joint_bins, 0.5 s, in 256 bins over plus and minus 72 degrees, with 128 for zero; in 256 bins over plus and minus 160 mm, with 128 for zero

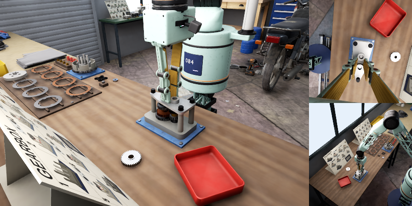R joints -23 36 118 0 26 -67, 643 264 946, 0 0 -100, 100 0 0, 23. Torso joints 159. Base. Camera 1080 636 1245, -61 -61 -50, -69 72 -3

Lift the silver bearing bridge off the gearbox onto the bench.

128 127 128 128 130 128 0 128 128 128 128
